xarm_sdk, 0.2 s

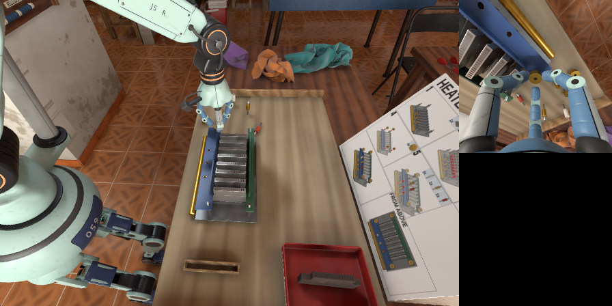R 410 246 101, 0 0 -100, -28 96 0, 26, tips 0 -21 146, 18 10 146, -18 11 147. Base. Camera 488 -250 566, -6 63 -77, 100 5 -3
arm.set_servo_cartesian([409.9, 246.1, 100.7, 180.0, 0.3, -164.0])
arm.set_gripper_position(156)
arm.move_thumb(0.0, -20.8, 146.3)
arm.move_index(18.3, 10.4, 146.2)
arm.move_middle(-18.4, 10.5, 146.8)
base.move(0.0, 0.0, 0.0)

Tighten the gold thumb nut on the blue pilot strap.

arm.set_servo_cartesian([410.2, 246.2, 97.7, 180.2, 0.1, -135.9])
arm.set_gripper_position(157)
arm.move_thumb(0.0, -21.8, 146.3)
arm.move_index(18.1, 9.6, 146.3)
arm.move_middle(-18.5, 10.5, 146.7)
base.move(0.0, 0.1, 0.0)
